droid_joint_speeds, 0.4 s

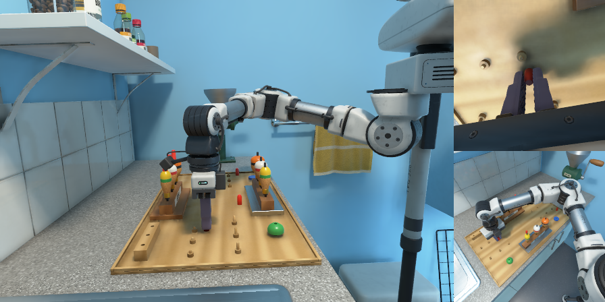R joints 30 102 -91 108 -79 85 -115, 671 202 27, 0 1 -100, 23 -97 0, 12. Torso joints 626. Base. Camera 494 776 299, 21 -96 -19, -98 -21 -3

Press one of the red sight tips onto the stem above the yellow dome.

[0.20, 0.14, 0.24, 0.17, 0.20, 0.13, 0.01, 1.00, 0.000, 0.000, 0.000, 0.000]
